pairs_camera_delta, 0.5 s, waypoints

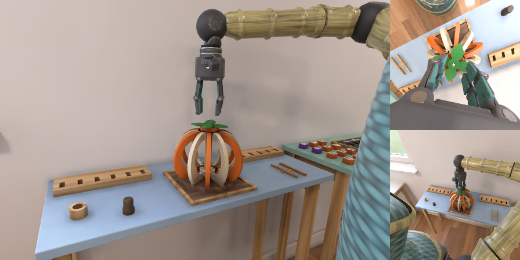R 42 -66 718, -2 97 23, -98 -7 21, 44. Camera 348, 3 -97 -24

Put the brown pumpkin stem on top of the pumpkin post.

position x=-74 y=+17 z=-65 rotation rx=+0.5 ry=-12.3 rz=-3.3
